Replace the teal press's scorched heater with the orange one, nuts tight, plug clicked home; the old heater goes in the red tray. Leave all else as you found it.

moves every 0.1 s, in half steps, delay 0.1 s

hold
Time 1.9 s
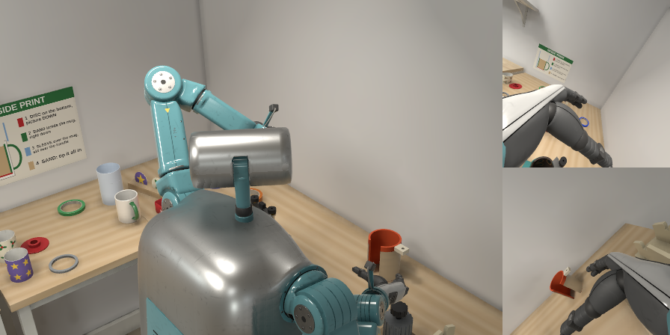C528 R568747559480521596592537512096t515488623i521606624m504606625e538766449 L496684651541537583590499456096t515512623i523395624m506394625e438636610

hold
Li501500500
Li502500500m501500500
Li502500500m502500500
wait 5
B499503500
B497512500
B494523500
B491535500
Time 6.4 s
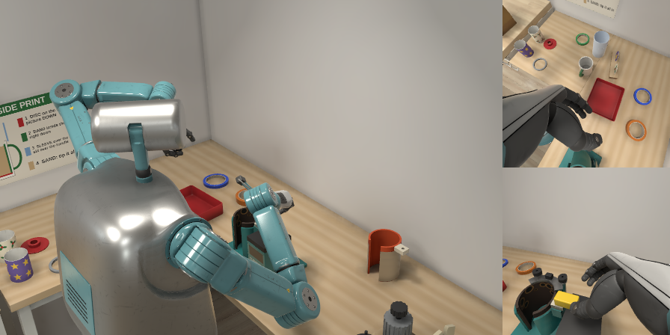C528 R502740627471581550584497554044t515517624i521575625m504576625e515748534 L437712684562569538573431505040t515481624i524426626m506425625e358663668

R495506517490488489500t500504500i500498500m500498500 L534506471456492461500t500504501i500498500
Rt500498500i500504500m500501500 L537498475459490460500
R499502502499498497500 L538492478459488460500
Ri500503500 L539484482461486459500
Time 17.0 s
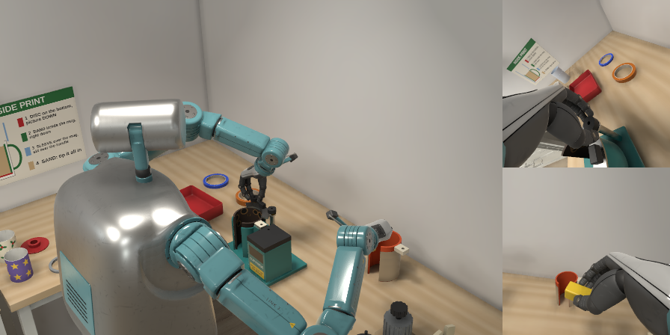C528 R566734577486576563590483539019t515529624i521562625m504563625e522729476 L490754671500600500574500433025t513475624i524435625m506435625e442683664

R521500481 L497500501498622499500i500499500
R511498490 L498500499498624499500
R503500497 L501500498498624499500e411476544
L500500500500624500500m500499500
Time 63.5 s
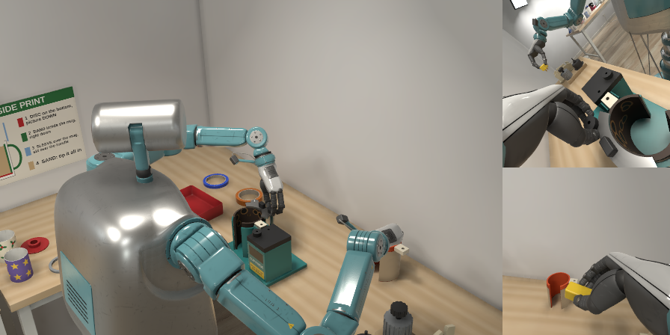C528 R570734574487576564591483538019t515529624i521563625m504563625e521727473 L503754652500600501445499583022t515473625i524435626m506437626e422702678

L500498500498414499500m500506497
L501498498499420497500t503485496
L501498498499424497500e488460503
L501498498498424499500
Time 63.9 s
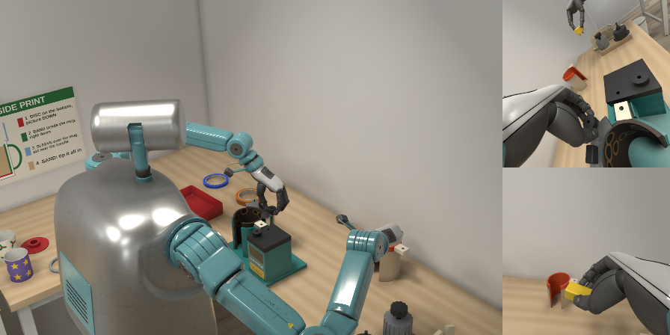C528 R570734574487576564591483538019t515529624i521563625m504563625e521727473 L503754652500600501406499534020t514471624i524436625m506436624e413695681

L501500498500422500500
L501498498500412500500
L501498498498400499500e548504484
L503498499498388499500
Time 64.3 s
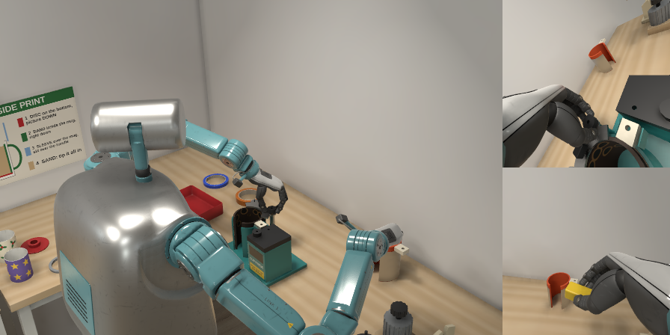C528 R570734574488576564591483538019t515529624i521563625m504563625e521727473 L503754652500600500402500478020t514471624i524436625m506436624e415692680

L502498501500380500500
L502498501502374501500t505484496e602512447
L503500499502374501500t505485496e602508438
L503498499502404501500t502493498i499504499m500502499
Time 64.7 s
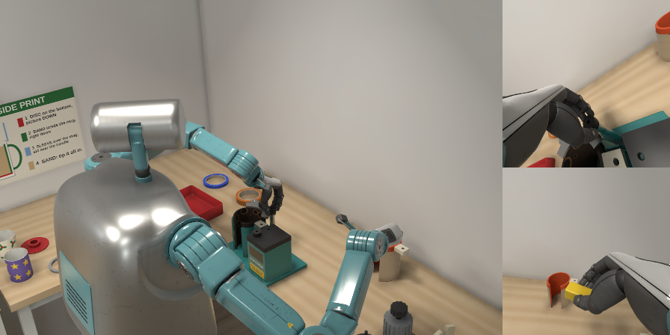C528 R570734574488576564591483538019t515529624i521563625m504563625e521727473 L503754652500600499450499413020t514471624i524436625m506437624e431693673

L503498499502454501500t500499500i500499500m500499500e536498472
Lt500501500m500499500
L500498500500498500500t501501500i500498500m500499500
L500500500499528502500t501501500i500497500m500498500
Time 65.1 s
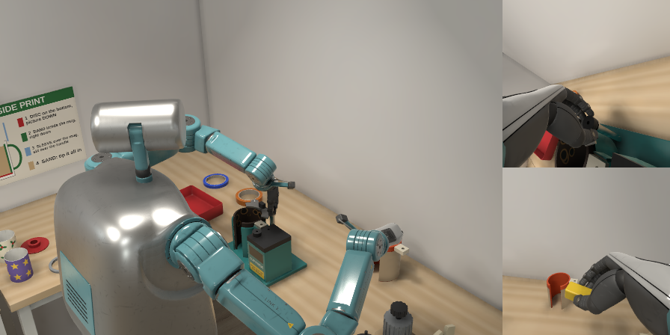C528 R570733574488576564591483538019t515529624i521563625m504563625e521727473 L503754652501600500490501400023t512473624i524436625m506435625e441693667

L500502500499578502500t501503500i500496500m500497500
L497502501499612502500m500497500e414482556
L496500500500624500500m500499500
L498500499500624500500t501500500i500499500m500499500e403488547
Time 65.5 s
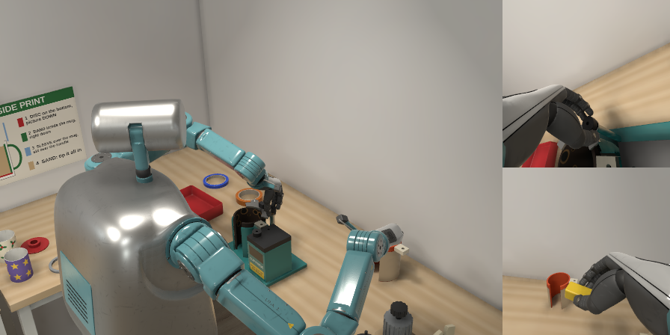C528 R570734574487576564591483538019t515529624i521563625m504563625e521727473 L503754652500600500448500415029t513476624i524432625m506432625e431692673

L500500500500622500500
L500500500500612500500t501500500m500499500e441480520
L499500502498592499500t501500500
L501498503498578499500
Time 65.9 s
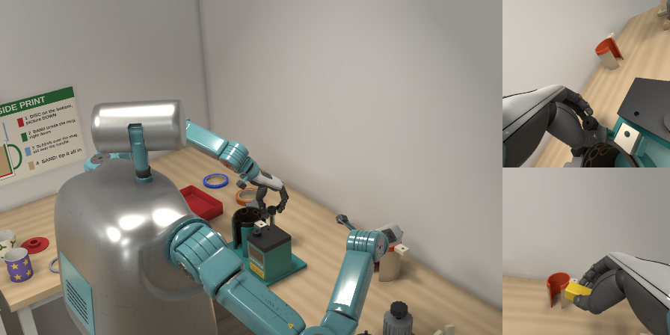C528 R570734574487576564591483538019t515529624i521563625m504563625e521727473 L503754652499600501401500484030t514476624i524431625m506431625e415689680

L501498503498574499500
L501498503500574500500
L502500501500574500500
L501500498500576500500e523556493
